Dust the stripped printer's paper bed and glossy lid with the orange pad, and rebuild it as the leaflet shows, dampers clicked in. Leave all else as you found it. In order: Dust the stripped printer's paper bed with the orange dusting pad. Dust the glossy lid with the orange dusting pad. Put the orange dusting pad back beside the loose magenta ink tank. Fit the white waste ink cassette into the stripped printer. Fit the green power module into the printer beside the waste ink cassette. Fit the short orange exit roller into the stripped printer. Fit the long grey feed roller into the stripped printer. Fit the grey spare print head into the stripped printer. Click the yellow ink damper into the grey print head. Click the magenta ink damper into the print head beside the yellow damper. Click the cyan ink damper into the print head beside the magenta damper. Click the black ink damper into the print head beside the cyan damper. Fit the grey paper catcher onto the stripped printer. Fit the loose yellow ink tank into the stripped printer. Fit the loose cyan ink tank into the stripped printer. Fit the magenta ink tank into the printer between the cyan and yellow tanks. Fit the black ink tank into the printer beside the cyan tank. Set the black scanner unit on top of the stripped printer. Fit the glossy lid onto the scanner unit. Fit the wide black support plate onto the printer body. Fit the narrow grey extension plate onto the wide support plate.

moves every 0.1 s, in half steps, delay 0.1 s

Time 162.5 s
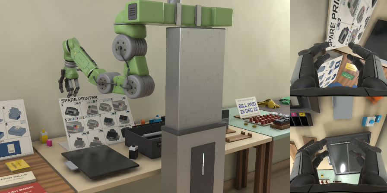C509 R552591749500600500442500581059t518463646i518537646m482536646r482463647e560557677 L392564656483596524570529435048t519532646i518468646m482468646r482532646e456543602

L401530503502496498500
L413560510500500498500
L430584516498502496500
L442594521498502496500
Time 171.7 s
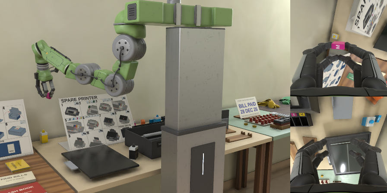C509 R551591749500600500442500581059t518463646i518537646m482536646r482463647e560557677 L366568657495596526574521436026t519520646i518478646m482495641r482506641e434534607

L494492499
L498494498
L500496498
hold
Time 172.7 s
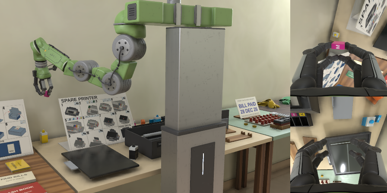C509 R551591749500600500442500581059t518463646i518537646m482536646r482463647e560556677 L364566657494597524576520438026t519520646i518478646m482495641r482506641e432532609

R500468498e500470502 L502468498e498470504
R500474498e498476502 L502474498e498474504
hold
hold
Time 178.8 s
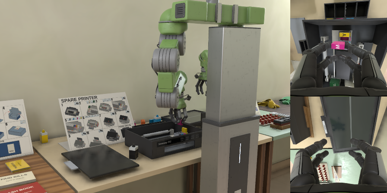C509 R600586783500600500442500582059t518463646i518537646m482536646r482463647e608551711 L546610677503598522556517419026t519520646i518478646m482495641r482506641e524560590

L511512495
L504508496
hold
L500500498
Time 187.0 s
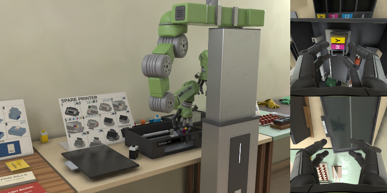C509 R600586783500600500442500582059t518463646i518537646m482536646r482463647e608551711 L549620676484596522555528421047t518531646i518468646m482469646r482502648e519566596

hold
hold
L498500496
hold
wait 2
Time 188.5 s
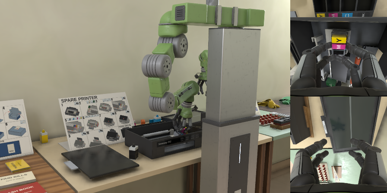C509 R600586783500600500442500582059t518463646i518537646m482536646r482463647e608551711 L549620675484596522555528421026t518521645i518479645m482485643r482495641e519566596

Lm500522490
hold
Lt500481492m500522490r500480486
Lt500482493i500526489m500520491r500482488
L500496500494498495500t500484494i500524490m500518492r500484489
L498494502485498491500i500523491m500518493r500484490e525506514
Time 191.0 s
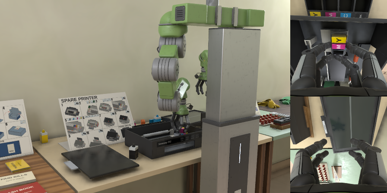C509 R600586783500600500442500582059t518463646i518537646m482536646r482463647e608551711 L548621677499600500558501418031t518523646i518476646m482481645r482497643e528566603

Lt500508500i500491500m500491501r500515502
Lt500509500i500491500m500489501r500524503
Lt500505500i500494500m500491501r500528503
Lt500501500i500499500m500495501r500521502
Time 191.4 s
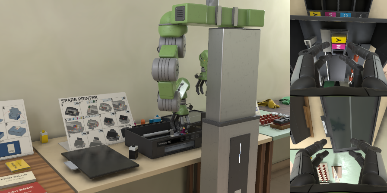C509 R600586783500600500442500582059t518463646i518537646m482536646r482463647e608551711 L548621677499600500558500418049t518532646i518467646m482471646r482518646e528566603

Lr500513501
hold
hold
hold
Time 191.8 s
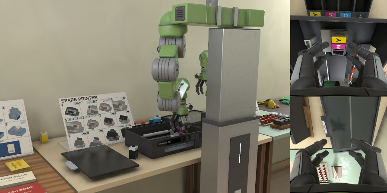C509 R600586783500600500442500582059t518463646i518537646m482536646r482463647e608551711 L548621677499600500558501418048t518532646i518468646m482469646r482531647e528566603

R492502497502496500500t500505500i500495500m500496500r500505500 L500488498e502502504
R480506498502492500500 L502476498m500499500e502496504
R460512498502482502500e488504495 L502468498e501492506
R444516499504474502500t500503500i500495500m500495500r500505499e485500493 L498468498e501490506
R428524497508468503500t500501500i500499500m500499500r500501500e479506488 L488478501500498500500
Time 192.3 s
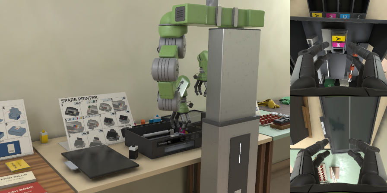C509 R594588783499600501435499576049t518468646i518533646m482533646r482467647e606552710 L548617677499600500558501418048t518532646i518468646m482469646r482531647e528565603

R420528497510466503500e477512488 L475486506
R416528498510464503500e474520494 L449488511500496498500e506498503
R416530498508462503500e484514499 L426482519502494498500e518500506
R416528498508462501500 L407478524504492496500
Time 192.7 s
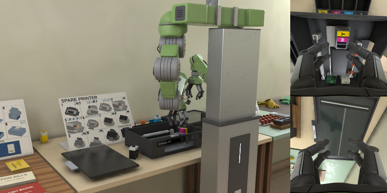C509 R578594783497600506419494558048t518468646i518532646m482532646r482468647e601555709 L541613679500600500559500420048t518532646i518468646m482468646r482531647e530565604

R416528498510462501500 L399474527504490498500
R416528498510462501500 L393476526504490498500
R418528498510464501500 L393474526
R418528498510464501500 L392474522502496498500
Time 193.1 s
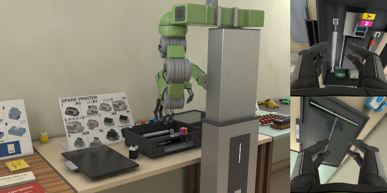C509 R563600783495599510407492537048t518468646i518532646m482532646r482468647e596557709 L523609684502600502564500423048t518532646i518468646m482468646r482531647e533564608

R418528498510464501500 L392474518
R418528498510462499500 L394474512
R418528498510462499500 L403476507500504502500
R420528499512464499500 L423480503500506502500
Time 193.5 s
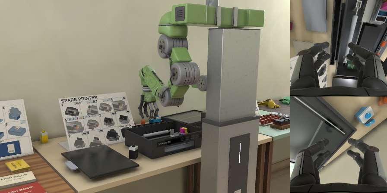C509 R543607784493599515401491508048t518468646i518532646m482532646r482468647e588559710 L499604688504600503565500424048t518532646i518468646m482468646r482531647e529562621

R420526499512466499500 L446486499e482486522
R420526499512464499500 L464490497500504504500e489486513
R422526499510464497500 L470490495
R424528499510466497500 L455490492500506502500
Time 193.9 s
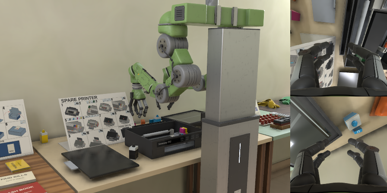C509 R528612784490597520401493486048t518468646i518532646m482532646r482468647e582559711 L488601688503600503563500422048t518532646i518468646m482468646r482531647e527560624

R426526501512468497500 L431488484500506502500
R436524500510470497500 L412492470498508502500
R448516499508476497500 L406496455498506502500
R466510499506484499500 L407500439498504504500e469494505
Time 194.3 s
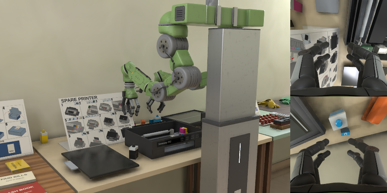C509 R512618785488596524408498461048t518468646i518532646m482532646r482468647e573556714 L473600684503600502559500419048t518532646i518468646m482468646r482531647e520559629

R482506498504490500500e488500503 L414506428e474492496
R494502497e494506501 L421510422e486494495
R498498500502498500500 L427512423
R500498500 L436510432500500504500
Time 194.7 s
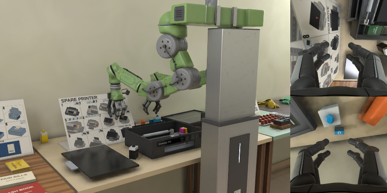C509 R507619784487596526411500455048t518468646i518532646m482532646r482468647e571557714 L455601670502600501558500418048t518532646i518468646m482468646r482531647e515557627

L449510445
L467508463
L482504478498500502500
L493502487
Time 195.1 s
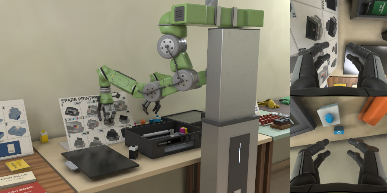C509 R507619785487596526411500455048t518468646i518532646m482532646r482468647e571556714 L445603660501600501558500418048t518532646i518468646m482468646r482531647e512559626

L497502494
L500500496
hold
hold
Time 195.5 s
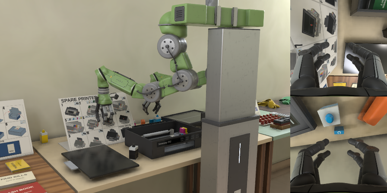C509 R507619785487596526411500455048t518468646i518532646m482532646r482468647e571557714 L444604659500600500558500418048t518532646i518468646m482468646r482531647e512559626

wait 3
L504498500
Re498496502 Le498510502
L504498500
hold
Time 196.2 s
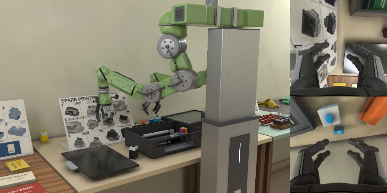C509 R507619785487596526411500455048t518468646i518532646m482532646r482468647e571556714 L444604659500600500558500418048t518532646i518468646m482468646r482531647e512560626

hold
R500512498
R500526498
R500546496 L502498500
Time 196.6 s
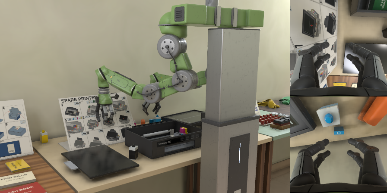C509 R507622784487596526411500455048t518468646i518532646m482532646r482468647e570557714 L444604659500600500558500418048t518532646i518468646m482468646r482531647e511560626

R498556498
R500550498
R502532498
R502516498
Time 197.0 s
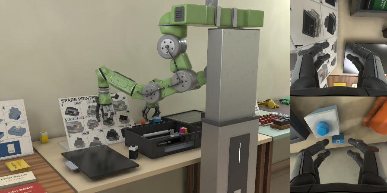C509 R506631784487596526411500455048t518468646i518532646m482532646r482468647e570558715 L444604660500600500558500418048t518532646i518468646m482468646r482531647e511560626

R502508498
hold
hold
hold
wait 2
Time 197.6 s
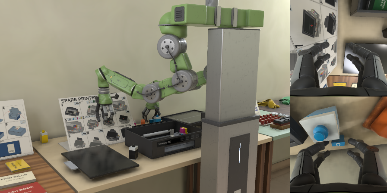C509 R506633784487596526411500455048t518468646i518532646m482532646r482468647e569558715 L444604659500600500558500418048t518532646i518468646m482468646r482531647e511560626

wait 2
Rt500505500i500495500m500495500r500506500
Rt500511500i500489500m500490500r500511500
Rt500512500i500489500m500489500r500512500
Rt500501500i500499500m500499500r500502500
Rt500506498i500490498m500490498r500510497
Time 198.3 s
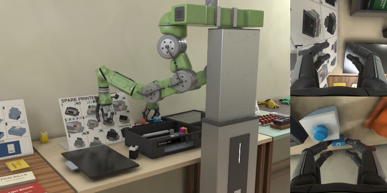C509 R506633784487596526411500455030t518478647i518524647m482523646r482478647e569558715 L444604659500600500558500418048t518532646i518468646m482468646r482531647e511560626

Rt500515494i500478492m500479492r500521491
Rt500524490i500467485m500468486r500532485
Rm500477489r500523489
R502492500t500523490i500468485m500485493r500515493
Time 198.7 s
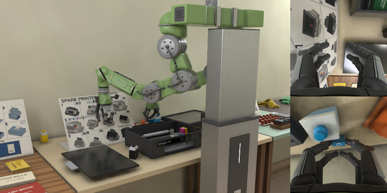C509 R506633784487596526411500455026t518480646i518522646m482506640r482495640e569558715 L444604659500600500558500418048t518532646i518468646m482468646r482531647e511560626

R504482498
R504468498i500467485
R504460498500500502500
R502458498
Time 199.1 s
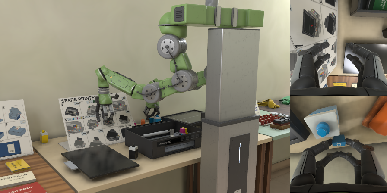C509 R507630784487596526411500455026t518480646i518522646m482506641r482496640e570558714 L444604659500600500558500418048t518532646i518468646m482468646r482531647e511560626

R502468498
R502480498t500522491i500468486m500486493r500513493
R502490500
R502494500
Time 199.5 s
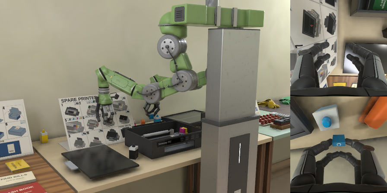C509 R507623784486595526411499455026t518480646i518522646m482506641r482496641e571558714 L444604659500600500558500418048t518532646i518468646m482468646r482531647e511560626

hold
Ri500469487m500487494r500513494
hold
Rt500521492r500512494
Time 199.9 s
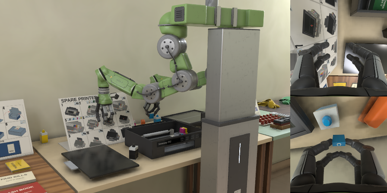C509 R507623784486595526411499455026t518480646i518522646m482506641r482495641e571557714 L444604659500600500558500418048t518532646i518468646m482468646r482531647e511560626

Rt500519492i500470487m500488494r500511494
Rt500518493i500472488m500490495r500510495
R502492498t500517494i500475490m500492496r500507496
R502478498t500516494m500493497r500506497
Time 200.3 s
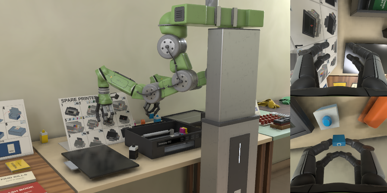C509 R507623784486595526411499455026t518480646i518522646m482507642r482495641e571557714 L444604659500600500558500418048t518532646i518468646m482468646r482531647e511560626

R505456492500498500500i500476491m500494497
R508434483500494498500t500515495i500477492r500505498
R515424465498486496500i500478492m500495498
R523430442497474494500
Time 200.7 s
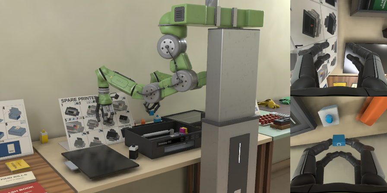C509 R507615783486595526411500453026t518480646i518522646m482507642r482495641e572557713 L444604660500600500558500418048t518532646i518468646m482468646r482531647e511560626

R529448424497466494500t500514494i500479492m500496498r500504498
R532468415497462494500t500513495i500481493m500498499r500502499
R534486413495462493500i500482494m500499499r500501499
R534496413495460493500m500498499r500502499
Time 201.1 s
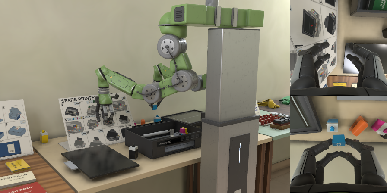C509 R513604767484596521425502433026t518480646i518522646m482507642r482494642e580559702 L444604659500600500558500418048t518532646i518468646m482468646r482531647e511560626

R532500415495460493500i500480493m500496498r500503498
R532500415495460493500t500515495i500478492m500495498r500505498
R532500415494460495500m500494498
R532502415496462496500r500505498
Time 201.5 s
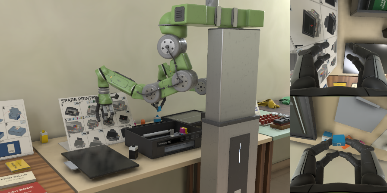C509 R519603749483598513446502416026t518480647i518522646m482507642r482495641e589562693 L444604659500600500558500418048t518532646i518468646m482468646r482531647e511560626

R532502415496462498500i500479492m500495498
R534502415496460498500t500513495i500480493m500497499r500503499
R532500415496460498500i500482494m500499499r500502499
R532502417496462498500t500512496r500501500
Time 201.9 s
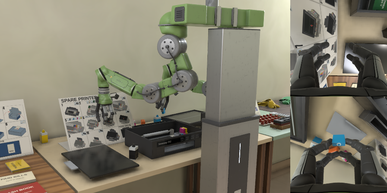C509 R525603732481598507471501404026t518480647i518522646m482507642r482494642e598564684 L444604659500600500558500418048t518532646i518468646m482468646r482531647e511560626

R532502417496462500500t500511496i500483495m500500499
R532502417496462502500m500499500
R532500417496462502500r500501500
R532500419496462502500
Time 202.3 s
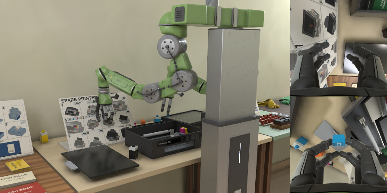C509 R530604715480598500497500400027t518480647i518522647m482508642r482494642e608564676 L444604659500600500558500418048t518532646i518468646m482468646r482531647e511560626

R532500419496462502500
R529500420498462504500i500484494m500499499r500500499
R530502418498462504500t500510497i500485495m500501500r500499500
R530502418497464506500
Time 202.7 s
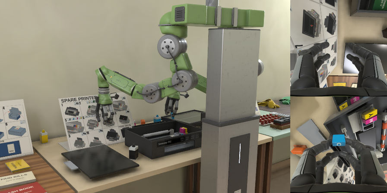C509 R536604698479598493524499403027t518480647i518522647m482508642r482494642e618564671 L444604659500600500558500418048t518532646i518468646m482468646r482531647e511560627

R530504418495464506500t500511496i500484495m500499500r500501500
R531508421497464506500i500483494m500498499r500502499
R529516428497468506500t500512496
R524522440497474506500
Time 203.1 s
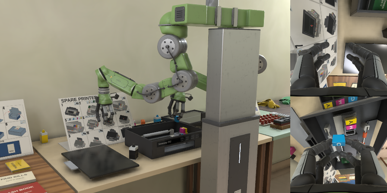C509 R541605684478597488545499411027t518479647i518522647m482508642r482493642e626564669 L444604659500600500558500418048t518532646i518468646m482468646r482531647e511560627

R516526459498482504500
R510524477498488502500
R505520490
R500512498
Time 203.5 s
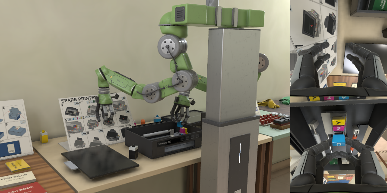C509 R545610674477596483558499418027t518480647i518522647m482508642r482494642e633565669 L444604659500600500558500418048t518532646i518468646m482468646r482531647e511560627

R500506500
R502502500
hold
hold
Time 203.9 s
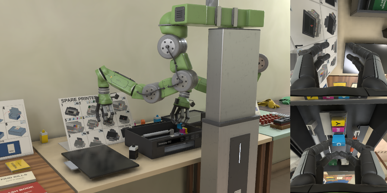C509 R545611674477596483558499418027t518480647i518522647m482508642r482494642e633566669 L444604659500600500558500418048t518532646i518468646m482468646r482531647e511560627

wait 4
R504506500502502502500
R506514503
R506528501502502502500
R502536500
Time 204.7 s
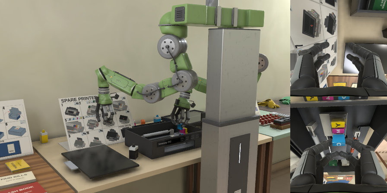C509 R545613675476596484557500418027t518480647i518522647m482508642r482494642e634566669 L444604659500600500558500418048t518532646i518468646m482468646r482531647e511560627

R500534500
R500524500
R502514498
R502508498
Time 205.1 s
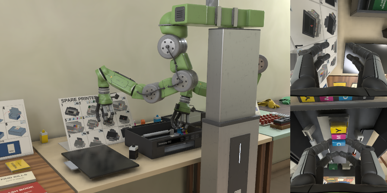C509 R545620675476596484557501418027t518480647i518522647m482508642r482494642e635568668 L444604659500600500558500418048t518532646i518468646m482468646r482531647e511560627

R502504500
hold
hold
Rm500498499
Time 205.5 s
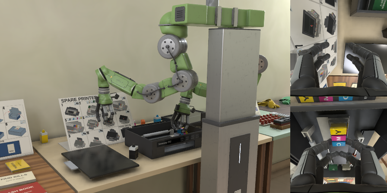C509 R545620675476596484557501418027t518480647i518522646m482508642r482494642e635568668 L444604659500600500558500418048t518532646i518468646m482468646r482531647e511560627

Rt500516494i500478492m500494497r500506497
R502504498t500526488i500464482m500481489r500519489
R504508498t500533482i500454473m500471481r500528481
R504512498t500533481i500454472r500527481e502512500 Le500498500
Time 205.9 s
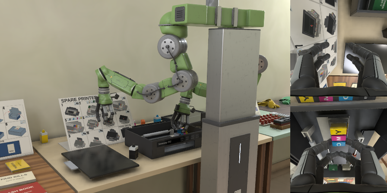C509 R545620675476596484557501418026t518480646i518522646m482506641r482495641e635568668 L444604659500600500558500418048t518532646i518468646m482468646r482531647e511560627

R506518499t500534482i500453472m500472482r500528481
R506524499t500534482i500452471m500471481r500529480
R508528499t500535480i500450468m500469478r500531477
R508530499i500450469r500530478
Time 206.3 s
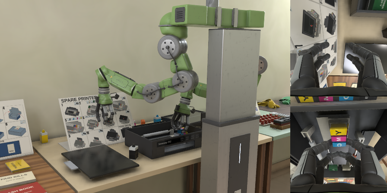C509 R545621675475596485557501418025t518482645i518522646m482506641r482496641e635570668 L444603659500600500558500418048t518532646i518468646m482468646r482531647e511560626

R508532499
Ri500450469r500531477
Rt501536479i500449467m500468476r500532476
hold
Rt501537478i500448466m500467475r500533475
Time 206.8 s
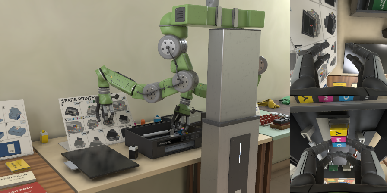C509 R545621675475596485556502417024t518482645i518522645m482505641r482496641e635570669 L444604659500600500558500418048t518532646i518468646m482468646r482531647e511560626

R508528499
R508520499
R506512499
R504502498
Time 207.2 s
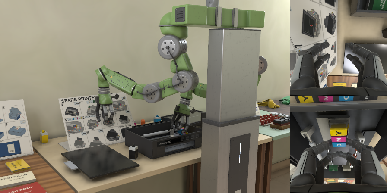C509 R545621675476596485557501418024t518481645i518522645m482505641r482496640e635570669 L444604659500600500558500418048t518532646i518468646m482468646r482531647e511560626

R504494498
R502490498
R502488500
hold
